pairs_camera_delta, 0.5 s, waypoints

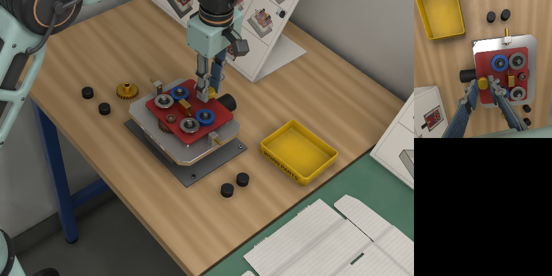R 5 -105 1184, -6 65 76, -66 55 -52, 26. Base. Camera 939, 6 -65 -75

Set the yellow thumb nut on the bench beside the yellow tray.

position x=-1 y=-1 z=-2 rotation rx=+4.0 ry=-43.0 rz=-51.0 grip=-10 | base forward=+0 left=+0 turn_left=+0.0
